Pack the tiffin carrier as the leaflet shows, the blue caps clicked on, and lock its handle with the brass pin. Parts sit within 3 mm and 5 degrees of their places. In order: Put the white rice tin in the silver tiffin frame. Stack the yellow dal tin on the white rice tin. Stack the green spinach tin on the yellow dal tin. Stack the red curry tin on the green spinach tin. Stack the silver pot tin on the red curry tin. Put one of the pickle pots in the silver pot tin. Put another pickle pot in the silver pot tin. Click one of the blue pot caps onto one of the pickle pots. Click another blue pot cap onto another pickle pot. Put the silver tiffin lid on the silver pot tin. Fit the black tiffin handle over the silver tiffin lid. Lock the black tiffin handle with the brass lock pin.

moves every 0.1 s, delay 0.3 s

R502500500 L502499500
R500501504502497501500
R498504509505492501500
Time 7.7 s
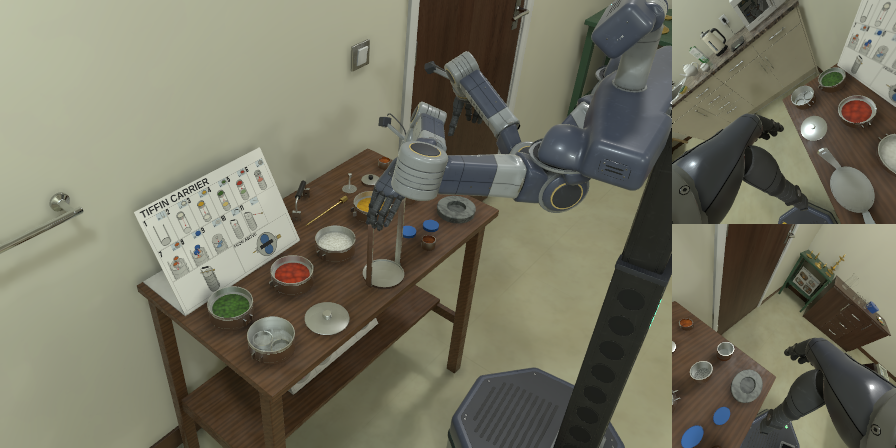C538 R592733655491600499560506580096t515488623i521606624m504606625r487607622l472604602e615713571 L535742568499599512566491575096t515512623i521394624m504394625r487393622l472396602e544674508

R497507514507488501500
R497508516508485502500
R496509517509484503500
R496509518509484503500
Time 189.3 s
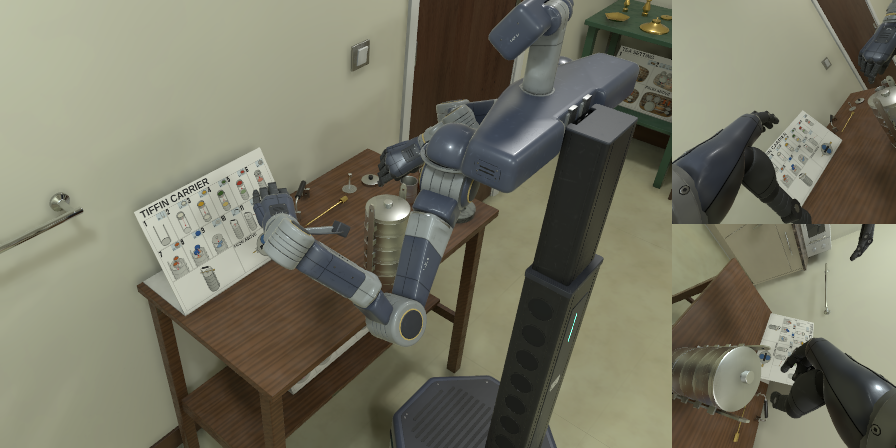C538 R538736590471582549414500449023t514521625i516575626m506543578r490540566l479539559e586724649 L477712512489587549519550415096t515528614i521379615m504378616r487378612l472382591e534737472

Ri504507498m502533506
Rm501515500
hold
R501500502t500503501i500496501m500495500
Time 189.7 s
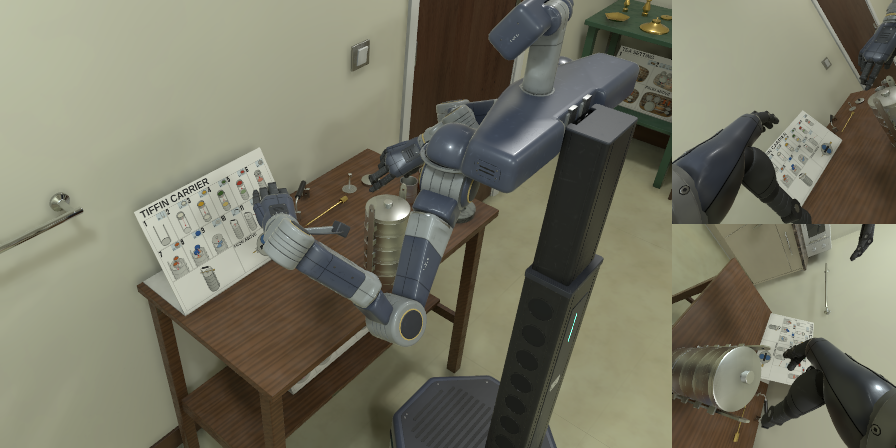C538 R538736590471582549414500449095t515490624i523603625m505597626r490540566l479539559e586724649 L477712512489587549519550415096t515528614i521379615m504378616r487378612l472382591e534737472

R496503508498501502500t500512501i500488501m500489500e510502508
R490507516495503503500t499515501i500487501m500489500e521507514
R483511527492506505500t499512500i500490500m500489500e534515517
R477515534489507506500t500511500i500490500m500488500e544521516
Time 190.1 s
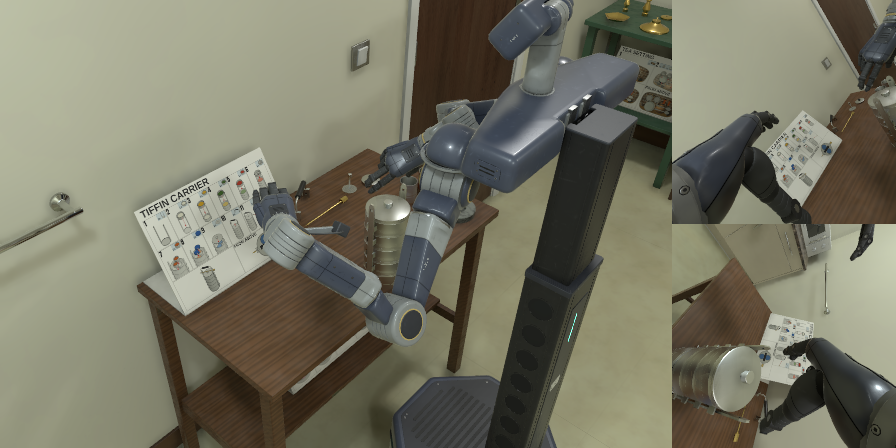C538 R538736591471582549414499449096t516490624i524602625m506601626r490540566l479539559e588724650 L477712512489587549519550415096t515528614i521379615m504378616r487378612l472382591e534737472

R475517538489508507500t500513500i500490500m500488500e546522511
R474518538489508507500t500513500i500490500m500488500e541520505
R474518538489508507500t500510500i500489500m500489500e536519500
R474518538489508507500t500502500i500495500m500494500e530517497
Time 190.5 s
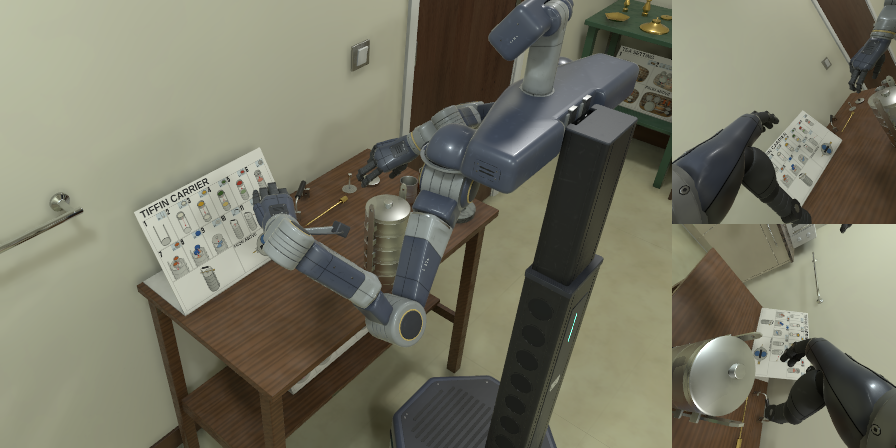C538 R528742603469586540410487458063t515508625i524586626m506585626r490540566l479539559e605732657 L477712512489587549519550415096t515528614i521379615m504378616r487378612l472382591e534737472

R473518538489508507500t500502500i500495500m500497500e521513496
R473518539489508506500i500497499m500498499e513509496
R473518539490508504500t501511498i499492498m500494498r500500499l500500499e504505497
R473517538491508502500t500503500i500498500m500498500r500500501l500499500e496500499
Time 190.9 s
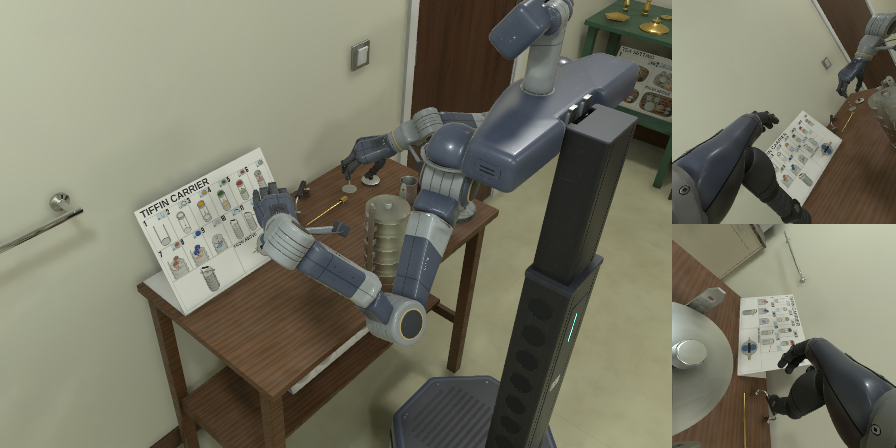C538 R516750620465589530408472474042t515518625i524575626m506574626r490540566l479539559e618739656 L477712512489587549519550415096t515528614i521379615m504378616r487378612l472382591e534737472

R473518537491507500500i500502500m500502500r500500501e490496501
R472517538492507499500t500497501m500503501e485492502
R472517538492508499500t500498500e481489503
R472517537492508498500
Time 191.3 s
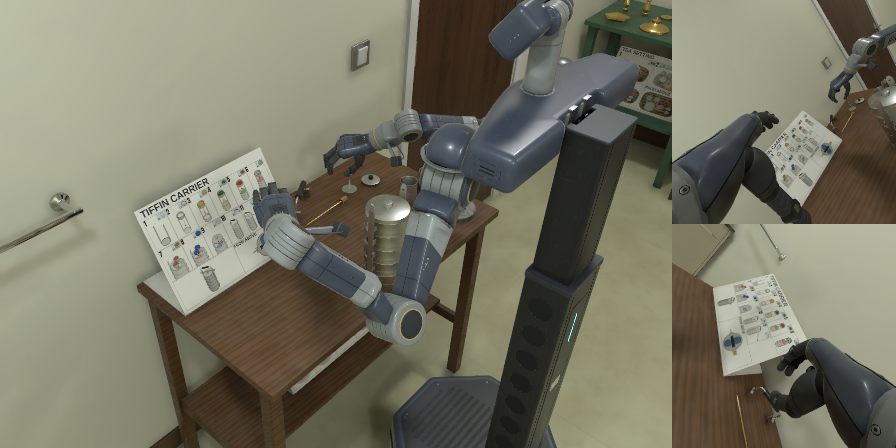C538 R503759637464591521407466490032t515524624i523570625m506570625r490540566l478539559e617739656 L477712512489587549519550415096t515528614i521379615m504378616r487378612l472382591e534737472

R472517537492507498500
R473517537492507498500
R475520534493507498500
R478523528494506498500
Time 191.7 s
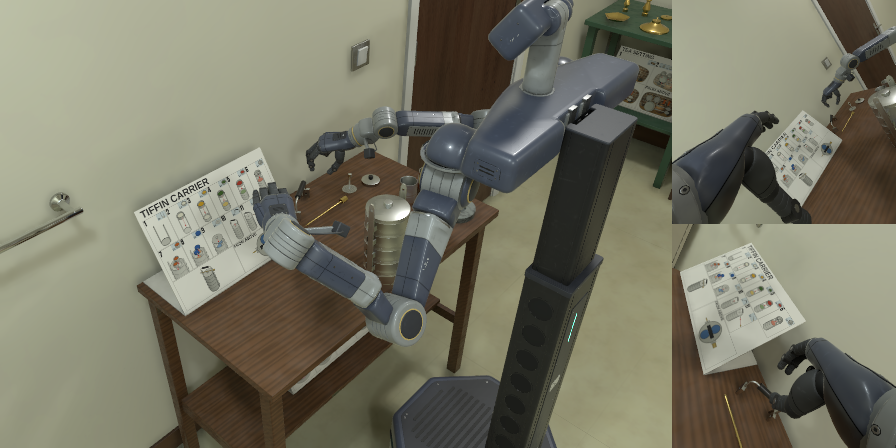C538 R491767653470594513405469505037t515521624i524573625m506573625r490540566l478539559e607734657 L477712512489587549519550415096t515528614i521379615m504378616r487378612l472382591e534737472

R486523517496504499500
R495519506498502500500
R500510500499501500500
hold
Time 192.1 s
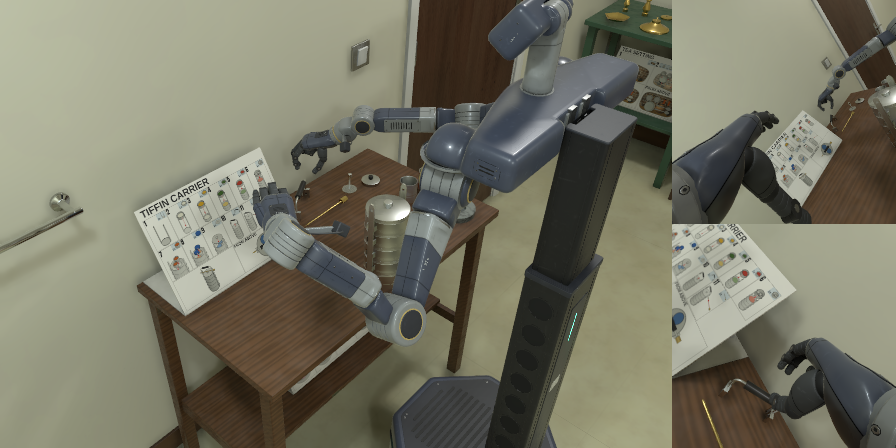C538 R481778667474596506405474517037t515521624i524573625m506573625r490540566l478539559e596729653 L477712512489587549519550415096t515528614i521379615m504378616r487378612l472382591e534737472

hold
hold
hold
hold
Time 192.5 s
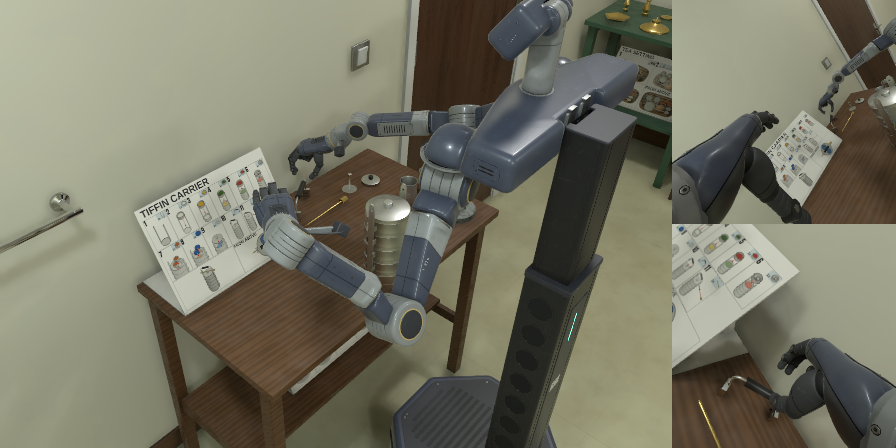C538 R480782668475597505405474519037t515521624i524573625m506573625r490540566l478539559e595730652 L477712512489587549519550415096t515528614i521379615m504378616r487378612l472382591e534737472

R501499500
R501499499
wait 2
R501499500
hold
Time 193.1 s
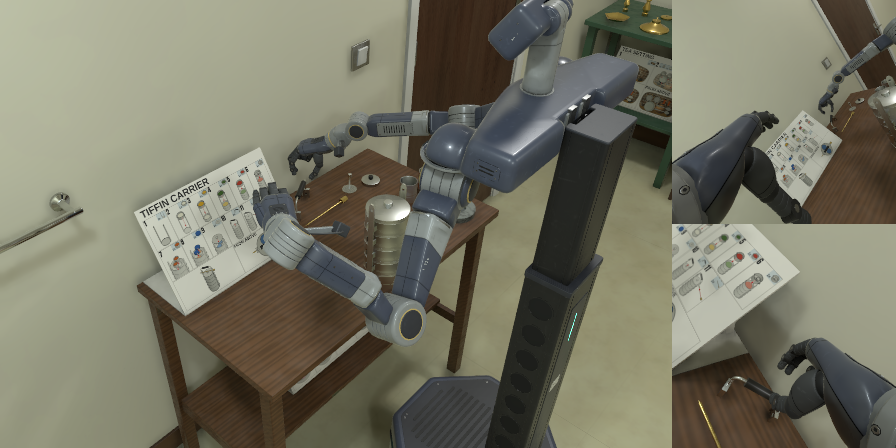C538 R480782668475597505405474518037t515521624i524573625m506573625r490540566l478539559e595730652 L477712512489587549519550415096t515528614i521379615m504378616r487378612l472382591e534737472

R501503501
R501510501
R500517501
R499522501
R499522502
R499518501
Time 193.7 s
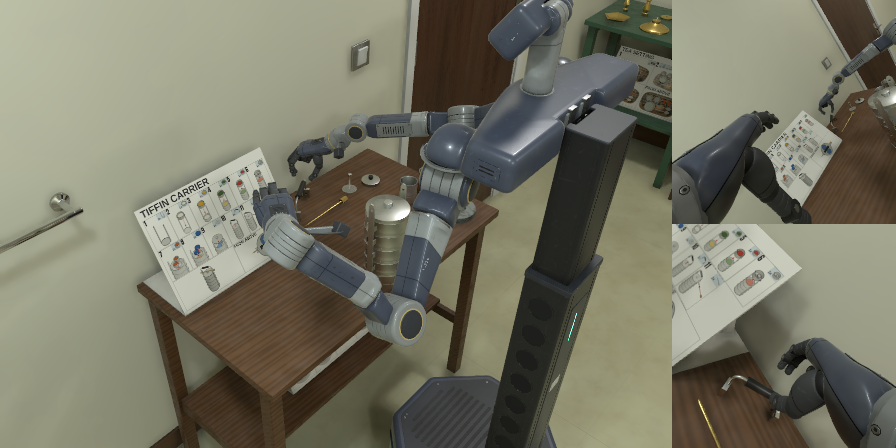C538 R479785668475597505405474518037t515521624i524573625m506573625r490540566l478539559e593730650 L477712512489587549519550415096t515528614i521379615m504378616r487378612l472382591e534737472

R499513500
R500510500
R501506500
hold
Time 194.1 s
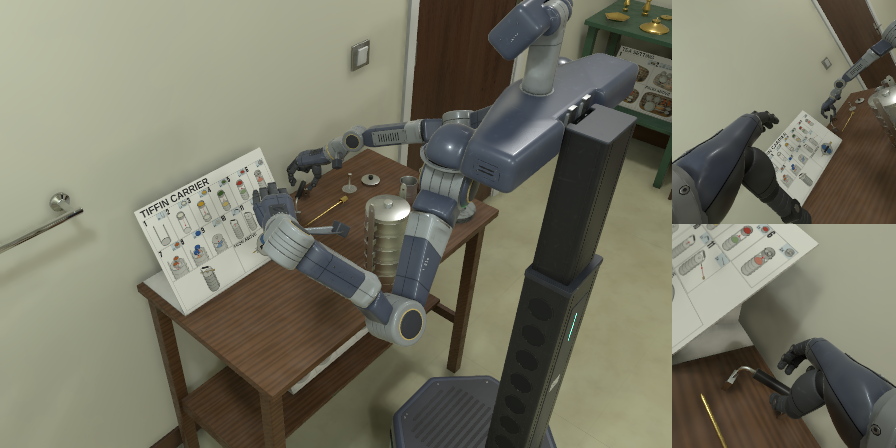C538 R478794669475597505405474518037t515521624i524573625m506573625r490540566l478539559e589732645 L477712512489587549519550415096t515528614i521379615m504378616r487378612l472382591e534737472

R502499500
Rt500505500i500497501m500496500
Rm500495500
Rt500505500i500496500m500495500
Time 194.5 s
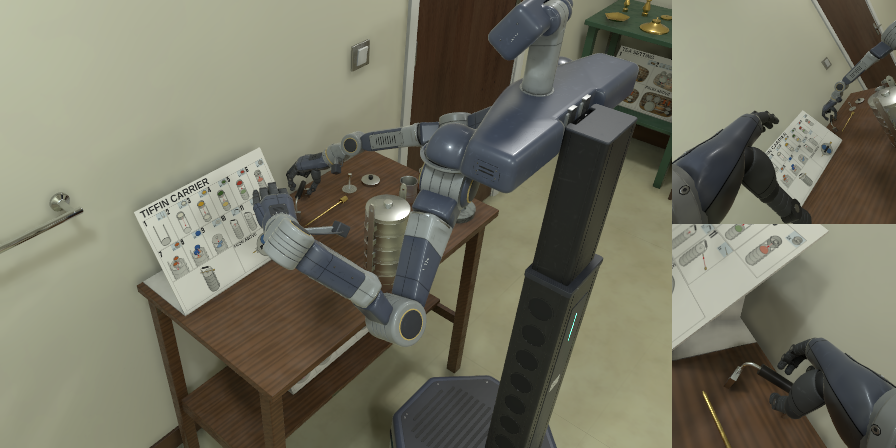C538 R478797669475597505405474518037t515521624i524573625m506573625r490540566l478539559e588732644 L477712512489587549519550415096t515528614i521379615m504378616r487378612l472382591e534737472

Rt500504500i500494500m500495500
Rt500504500i500494500m500495500
Rt500504500i500494500m500495500
Rt500504500i500494500m500495500
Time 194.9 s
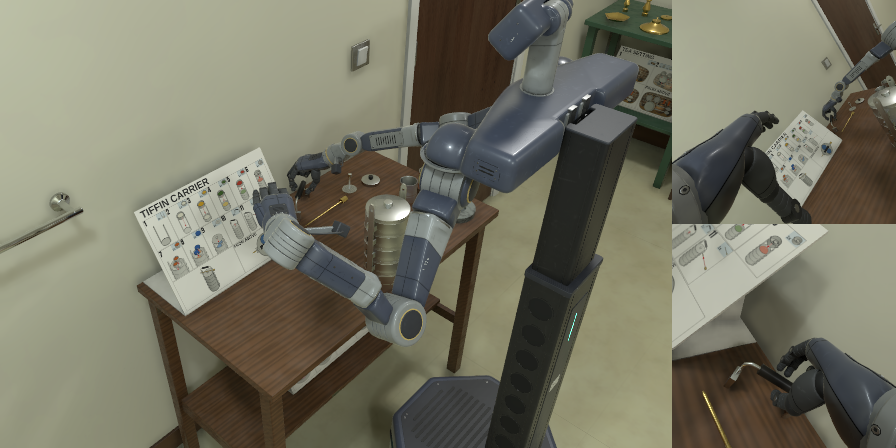C538 R478797669475597505405474518025t515527624i524568626m506566625r490540566l478539559e588732644 L477712512489587549519550415096t515528614i521379615m504378616r487378612l472382591e534737472

Rt500504500i500494500m500495500
Rt500499500i500494500m500499500
Rt500503499i500498499m500498499
Rt500509497i499497498m500497498r500500497l501501498
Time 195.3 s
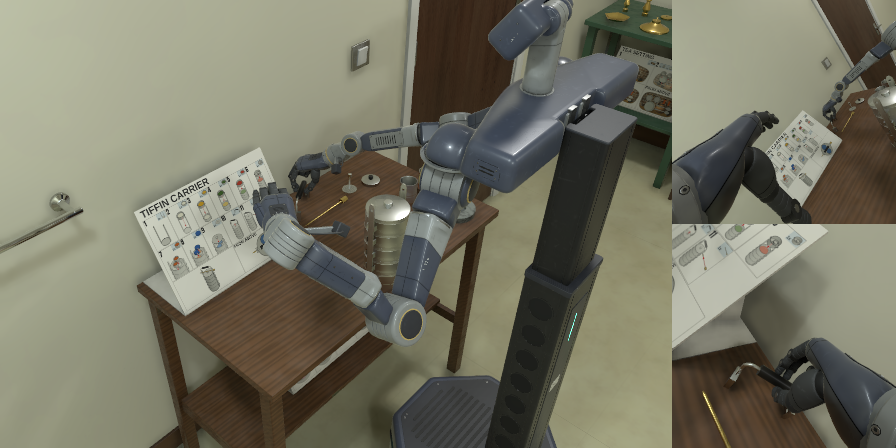C538 R478797669475597505405474518016t515530625i524561626m506561626r490540566l478539559e588732644 L477712512489587549519550415096t515528614i521379615m504378616r487378612l472382591e534737472

hold
Rm500497499r500500497l501501497
Rt501507499i500496499m500496499r500500497
Rr500500497l500500498
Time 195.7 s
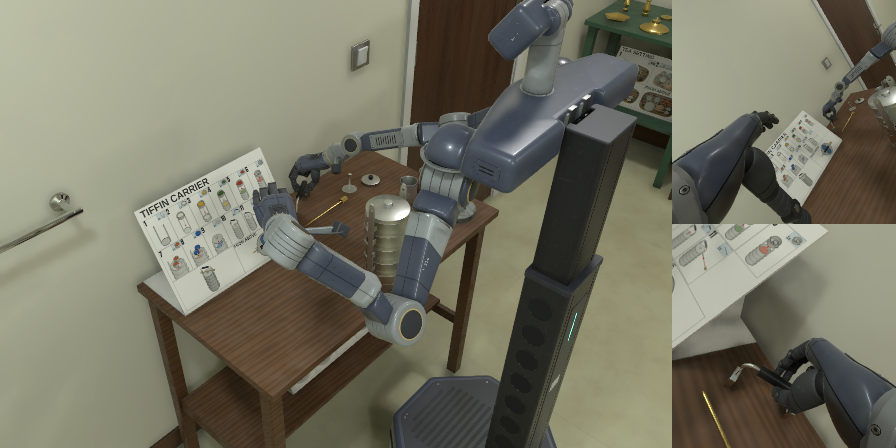C538 R478797669475597505405474518014t515531624i524560625m506561625r490540564l479539558e588732644 L477712512489587549519550415096t515528614i521379615m504378616r487378612l472382591e534737472

Rr500500497l500500498
hold
R501497500i499496499m500496498r500501498l500501498
R501487500e503494508
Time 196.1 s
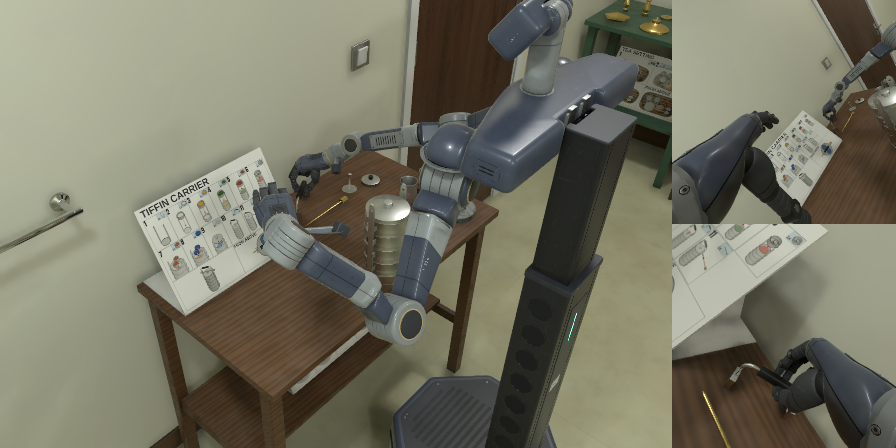C538 R478797669475597505405474518014t515531625i524560626m506560626r490540561l479540555e588732644 L477712512489587549519550415096t515528614i521379615m504378616r487378612l472382591e534737472

R502475499500501501500
R505461496500503500500t501508498r500501499l500501499
R509452490500505500500
R514451483500506500500
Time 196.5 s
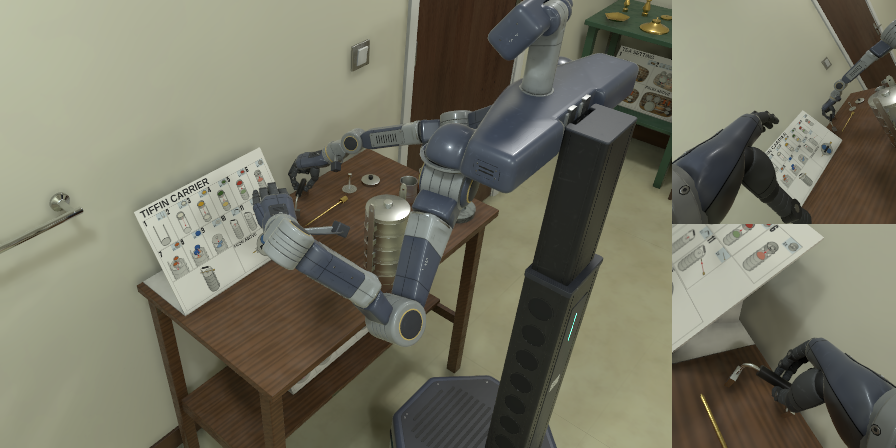C538 R477791669474596505405474519014t515531625i524560626m506560625r490541559l479541553e590730648 L477712512489587549519550415096t515528614i521379615m504378616r487378612l472382591e534737472

R520456475500507500500
R525463468500507500500
R528469465499507500500e515508503
R530472463499508499500e511507501
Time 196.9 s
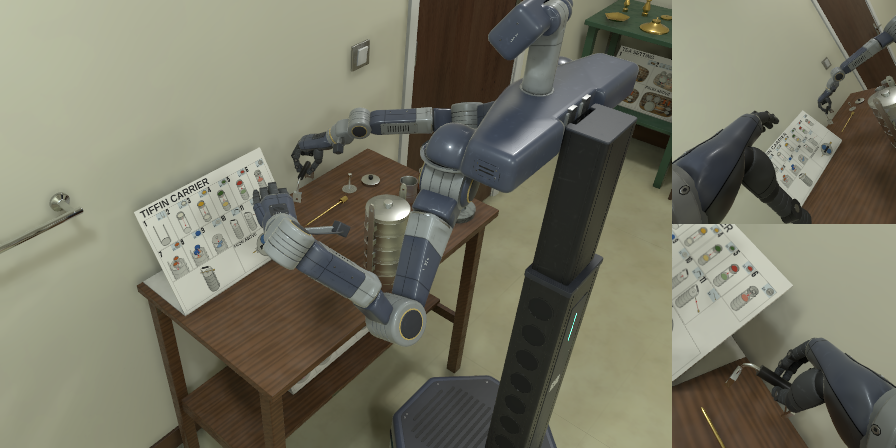C538 R483771662475596508407473527014t516531625i524560626m506560625r490542558l478542552e599730655 L477712512489587549519550415096t515528614i521379615m504378616r487378612l472382591e534737472

R531474462500508499500e506507498
R531475461500507499500e501506496
R531474461500507499500e496503495
R531474461499507499500e491501494
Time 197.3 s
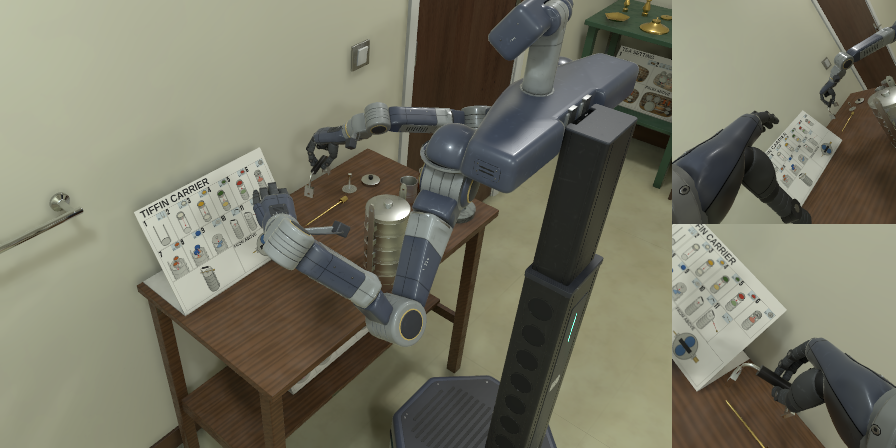C538 R495758646475596511412473538014t516531625i524560626m506560625r490542558l478542552e605734656 L477712512489587549519550415096t515528614i521379615m504378616r487378612l472382591e534737472

R530475461499507499500e485498493
R530475460500507499500e480496491
R531474461500507499500e475493488
R531474461500507498500e470491485
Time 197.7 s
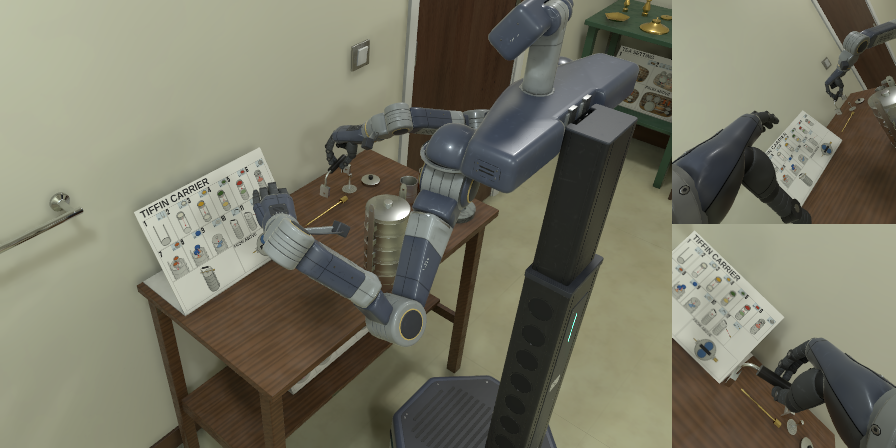C538 R509747629476596513416473548014t516531625i524560626m506560625r490542558l478542552e602735653 L477712512489587549519550415096t515528614i521379615m504378616r487378612l472382591e534737472

R529476462500507498500e467490482
R523481470500505499500e472489484
R515486478500503499500e476468504
R513489483500502499500e476437518
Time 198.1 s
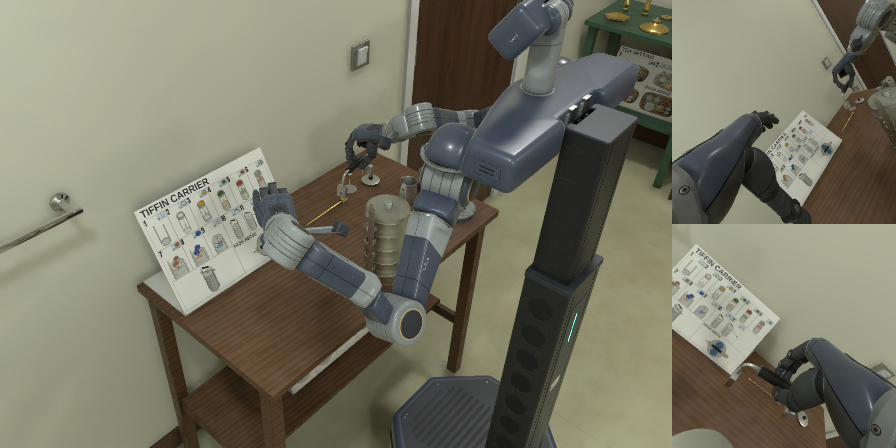C538 R521736612478596516422473557014t516531625i524560626m506560625r490542558l478542552e591731647 L477712512489587549519550415096t515528614i521379615m504378616r487378612l472382591e534737472

R513491487500503499500e479426518
R514491487500503498500e482432507
R517486479499504498500e479427491
R522481472499505499500e480419478
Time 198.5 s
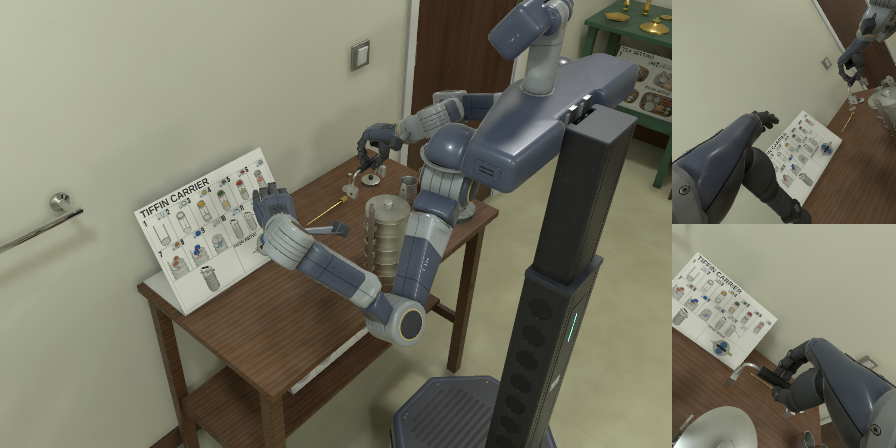C538 R527731604478596517425472560014t516531625i524560626m506560625r490542558l478542552e581709652 L477712512489587549519550415096t515528614i521379615m504378616r487378612l472382591e534737472

R522482473500506500500e485430472
R518490479500505500500e490455474
R512497487499503499500e495476483
R506500495m500498500r499501499e498490492
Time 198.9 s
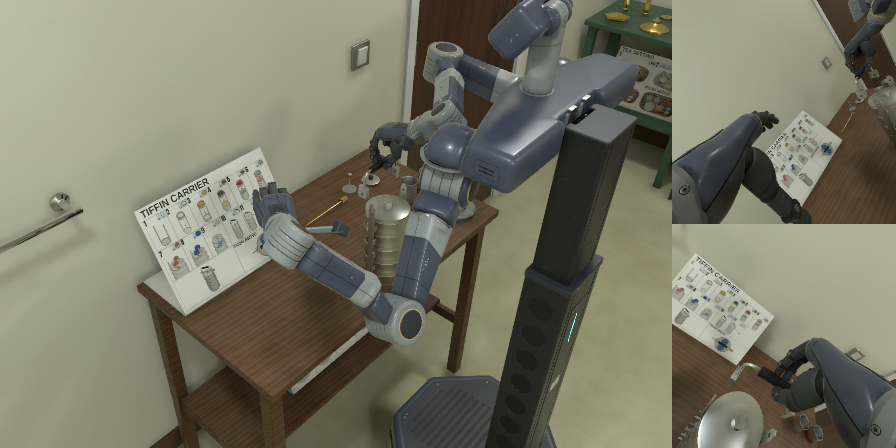C538 R535724594480596518429473565014t516531625i524560626m506560625r490542558l478542552e573677644 L477712512489587549519550415096t515528614i521379615m504378616r487378612l472382591e534737472

hold
hold
R502499499
Rm500496498
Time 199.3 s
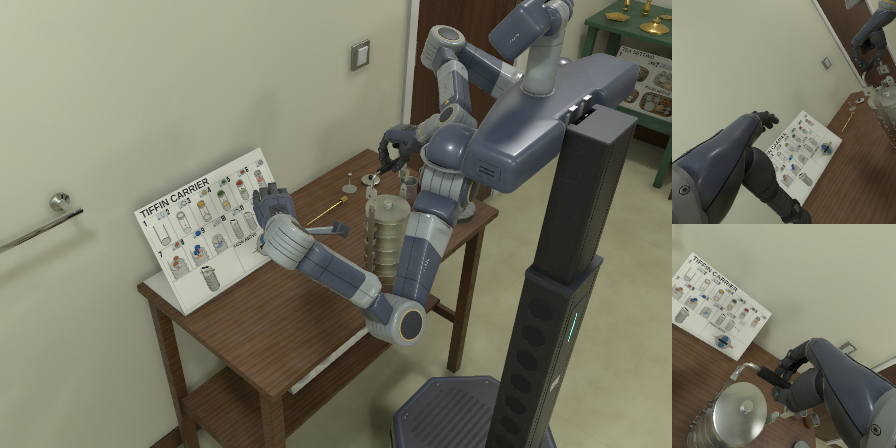C538 R538724591481596518431474567014t516531625i524560626m506560626r490542557l478542552e572671639 L477712512489587549519550415096t515528614i521379615m504378616r487378612l472382591e534737472

hold
R502500499
hold
hold
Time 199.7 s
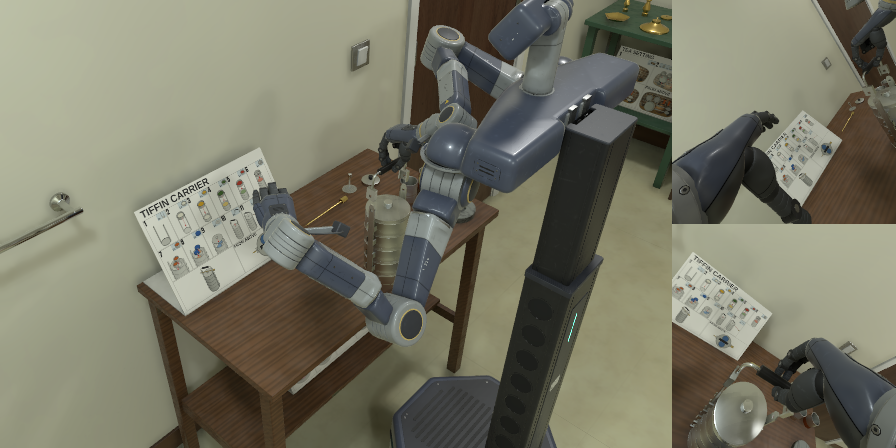C538 R538724590481597518431474567014t516531625i524560626m507560625r490542557l478542552e571671639 L477712512489587549519550415096t515528614i521379615m504378616r487378612l472382591e534737472

R501502500499500497500e502497502
R500504500497499495500e505494505
R500507501497500496500e504495503
R501511501e501496501
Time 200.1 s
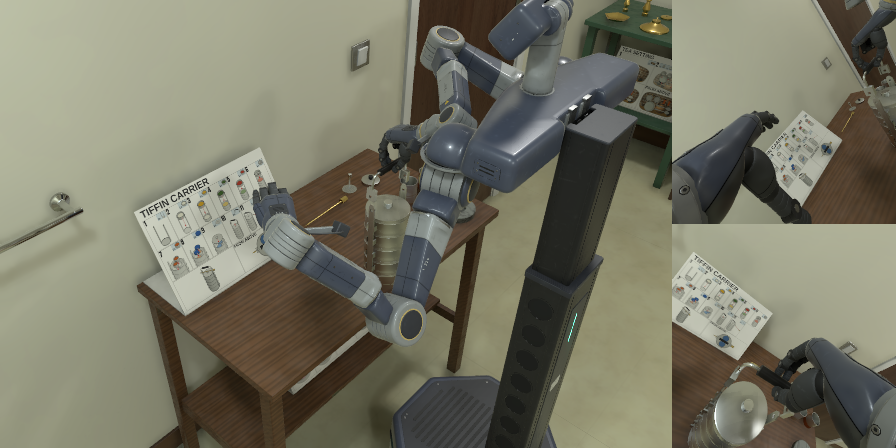C538 R538724590483597517430476568014t516531625i524560626m507560625r490542557l478542552e572670639 L477712512489587549519550415096t515528614i521379615m504378616r487378612l472382591e534737472

R502512500e499497497
R502512499e498498496
R502511499e498499497
R502510500e499497497
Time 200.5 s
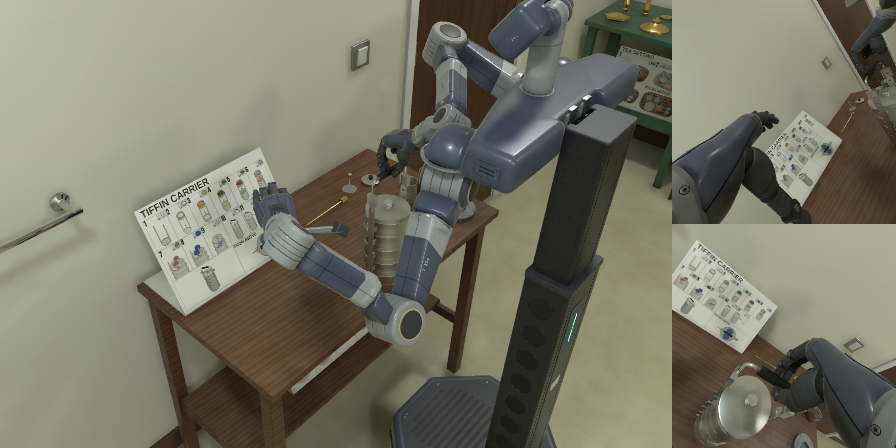C538 R538729590487598515430480568014t516531625i524560626m507560625r490542557l478542552e572668640 L477712512489587549519550415096t515528614i521379615m504378616r487378612l472382591e534737472

R502508501e499499497
R502506500e499501499
hold
R501500500
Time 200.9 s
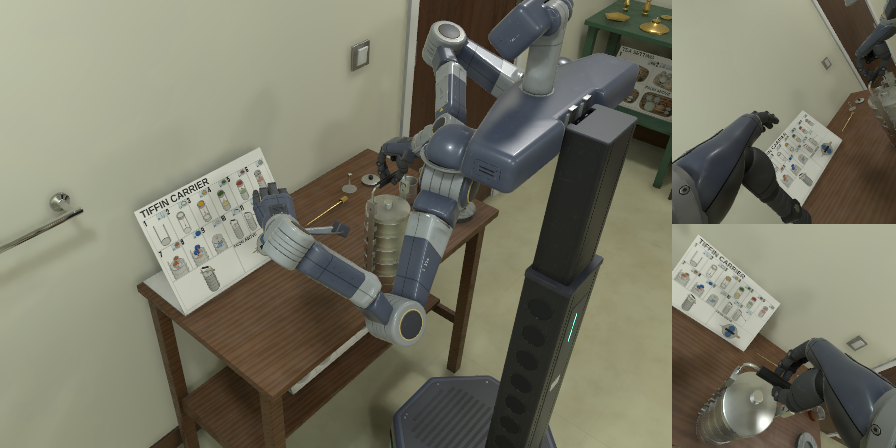C538 R538734590487598515430480568014t516531625i524560626m507560625r490542557l478542552e572668638 L477712512489587549519550415096t515528614i521379615m504378616r487378612l472382591e534737472

hold
hold
hold
hold
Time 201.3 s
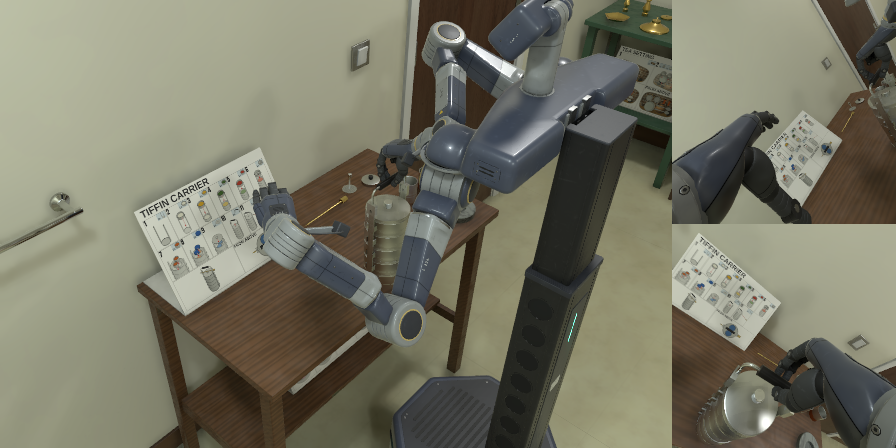C538 R538734590487598515429480568014t516531625i524560626m507560625r490542557l478542552e572668638 L477712512489587549519550415096t515528614i521379615m504378616r487378612l472382591e534737472

R501500501
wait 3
Rt500504499i500498500m500499500
Rt499500500i500499500m500499500
Rt500498500i500501500m500501500
Rt500497500i500503500m500503500
Rt500497500i500505500m500504500
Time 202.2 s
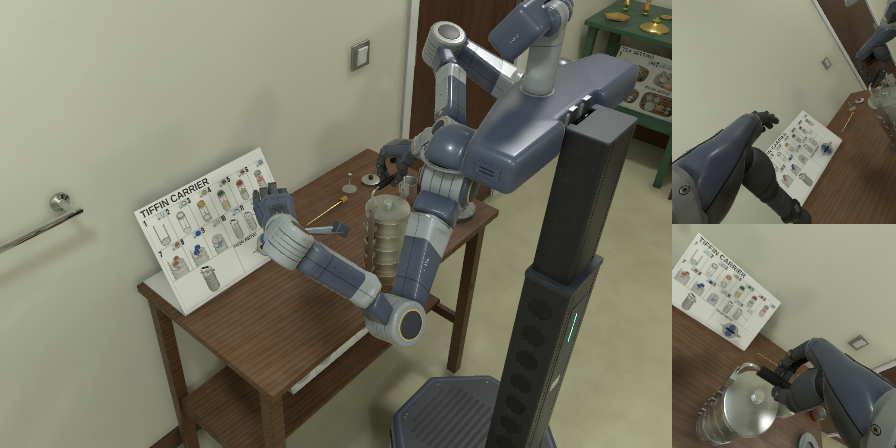C538 R538734590487598515429480568015t516531625i524560626m507560626r490542557l478542552e572668638 L477712512489587549519550415096t515528614i521379615m504378616r487378612l472382591e534737472

Rt500493500i500509500m500509500r500500502l500500502
Rt500493500i500510500m500510500r500500503l500498504
Rr500500504l500499503
Rr500498505l501498503
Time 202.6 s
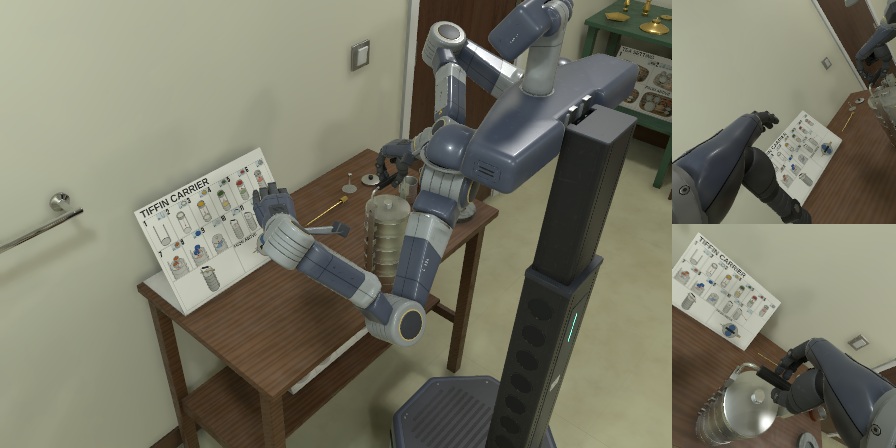C538 R538735591487598515429480568022t515527625i524564626m507564626r490542557l478542552e572668638 L477712512489587549519550415096t515528614i521379615m504378616r487378612l472382591e534737472

Rl501499503
Rr500498503l501499503
Rr500500502
R502496500l500500501
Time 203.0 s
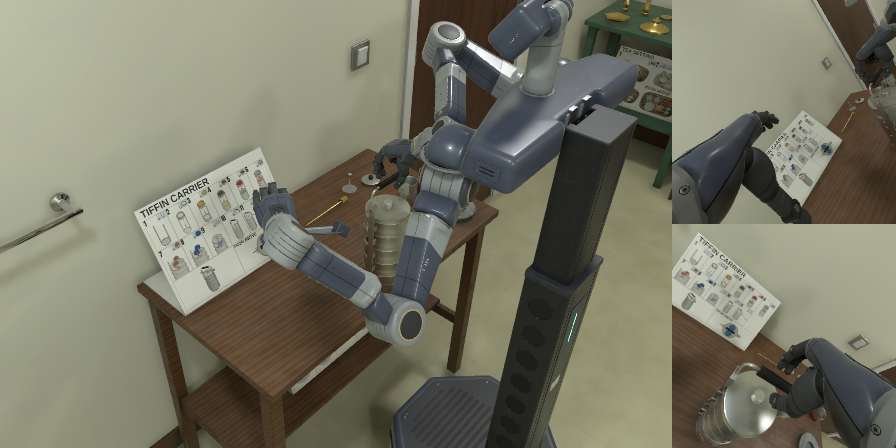C538 R538735591487598515429480568037t515521625i524573626m507573626r490541563l478539557e572668638 L477712512489587549519550415096t515528614i521379615m504378616r487378612l472382591e534737472

R503489499l500500501
R504482498
R504476498
R504475498
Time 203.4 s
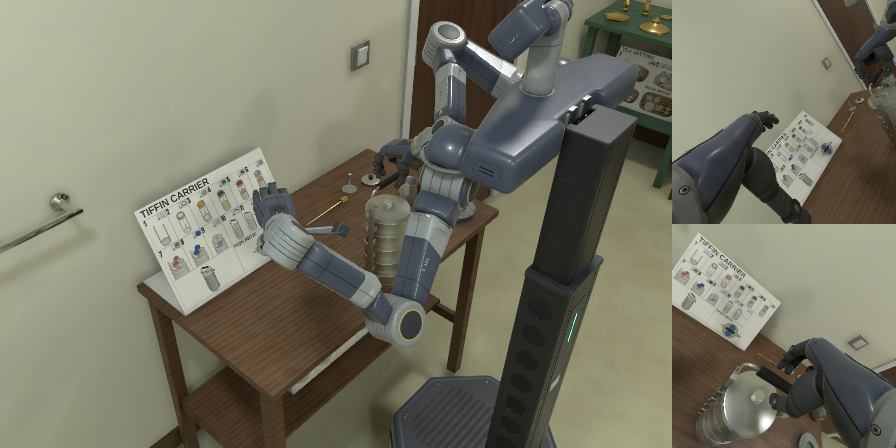C538 R538733590487598515429480568038t515520625i524573626m507573626r490540566l478539559e572667638 L477712512489587549519550415096t515528614i521379615m504378616r487378612l472382591e534737472

R503479498
R503486498
hold
hold
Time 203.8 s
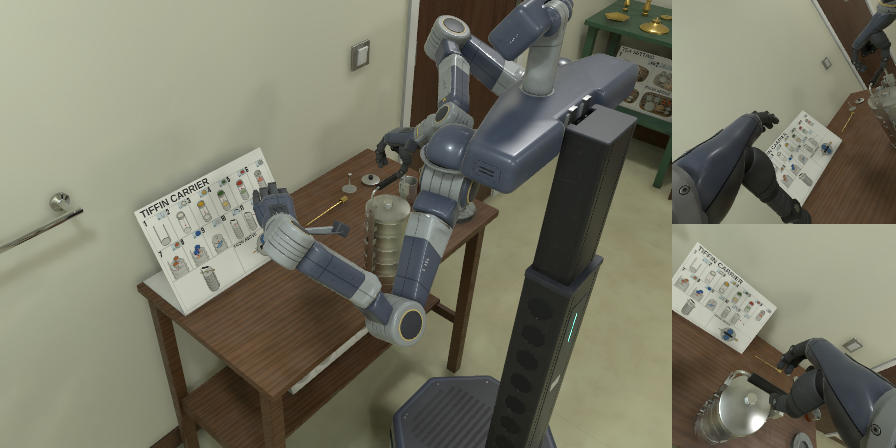C538 R539723589487598515429480568038t515520625i524573626m507573626r490540566l478539560e574663639 L477712512489587549519550415096t515528614i521379615m504378616r487378612l472382591e534737472

hold
Ri500501500m499499499
Rt499493501i498509501m499490495
Rt500481501i496521501m499475477
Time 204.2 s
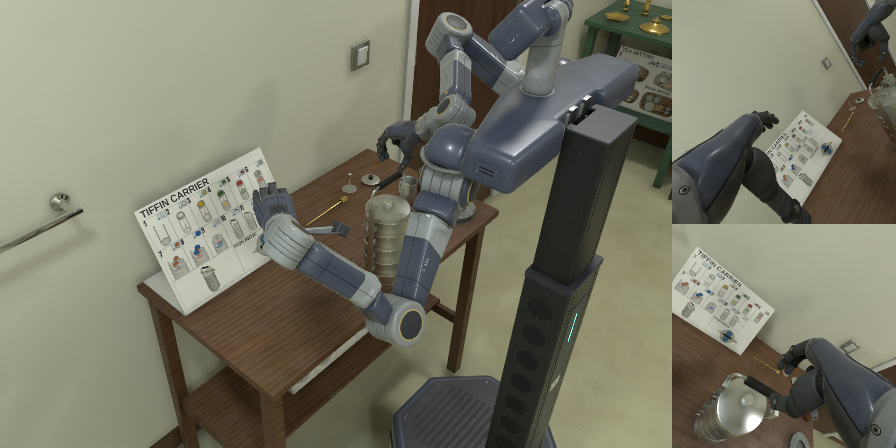C538 R539721589487598515430480568038t515520625i524573626m507573626r490540566l478539560e574663639 L477712512489587549519550415096t515528614i521379615m504378616r487378612l472382591e534737472

Rt500473499i494526499m500475462
Rt500476497i496521497m498486462
Rt500485497i497512497m500494478
Ri496505498m501497491
Rm501499494
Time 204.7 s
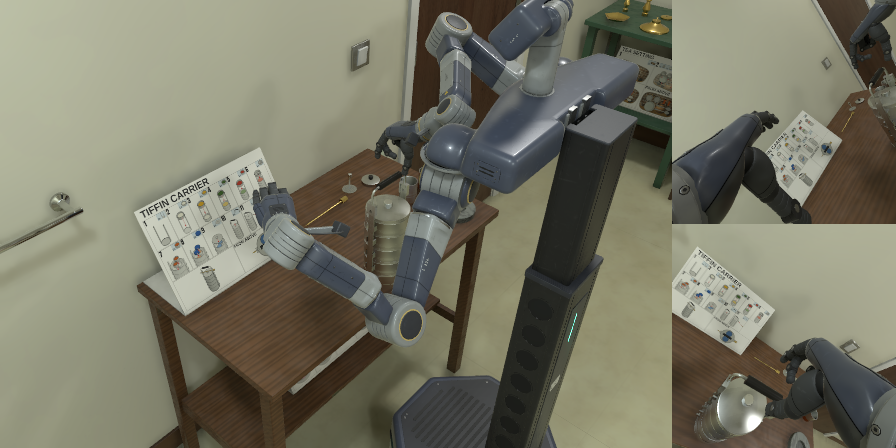C538 R539721589487598515429480568059t515498625i520598626m505546593r490540566l478539560e574663639 L477712512489587549519550415096t515528614i521379615m504378616r487378612l472382591e534737472

hold
R499499506501500501500t500513502i499492502
R495498515503499503500t500517501i500488502
R491498527504499505500t500514498i500488501
